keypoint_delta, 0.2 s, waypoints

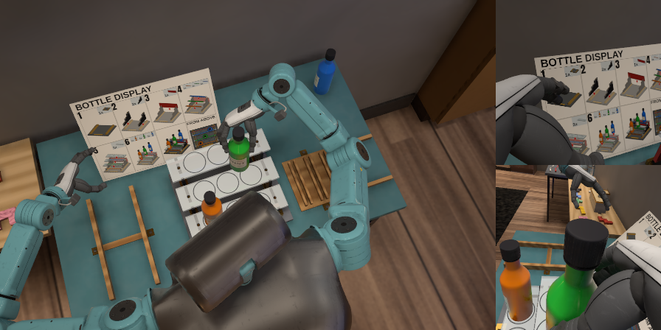R -12 1181 536, 0 86 -52, -100 4 7, 50, tips 16 15 127, 26 79 127, 4 81 125. L -391 1223 460, 61 76 22, 34 0 -94, 92, tips 18 -23 124, 24 -129 111, 4 -132 118. Base. Camera 1493, 1 93 38, 100 -1 0

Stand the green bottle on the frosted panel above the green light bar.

R463513468522500523552500488t503526496i499487498m500487497 L501500500498500504501500496t500499500m500500500 B500500500
